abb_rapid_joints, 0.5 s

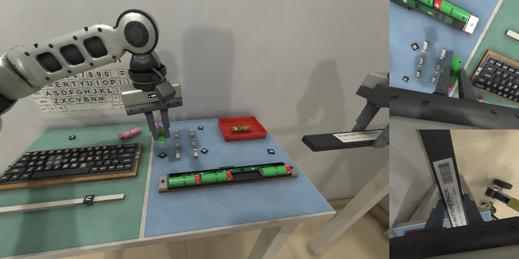R joints 117 31 -111 72 -66 92 -84, 529 -203 99, 0 0 -100, -86 -51 0, 36. L joints 101 59 -80 116 103 -102 -81, 380 231 82, 3 -4 -100, -64 77 -5, 17. Torso joints 225. Base. Head 23 35. Camera 121 34 313, 75 32 -57, 39 -92 0
T_ROB_R: MoveAbsJ [117.3,31.2,-111.2,71.8,-66.0,91.6,-84.0], vmax, fine, tool0;
T_ROB_R: g_MoveTo 36.4;
T_ROB_L: MoveAbsJ [100.7,59.2,-79.7,116.4,103.3,-102.1,-81.0], vmax, fine, tool0;
T_ROB_L: g_MoveTo 16.7;
Set_torso [225.0];
Set_base [0.0,0.0,0.0];
Set_head [22.9,35.0];

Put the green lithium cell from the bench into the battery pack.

T_ROB_R: MoveAbsJ [117.3,31.3,-111.2,71.9,-66.0,91.6,-84.0], vmax, fine, tool0;
T_ROB_R: g_MoveTo 26.4;
T_ROB_L: MoveAbsJ [99.8,38.6,-79.2,112.7,101.9,-98.2,-113.2], vmax, fine, tool0;
T_ROB_L: g_MoveTo 0.0;
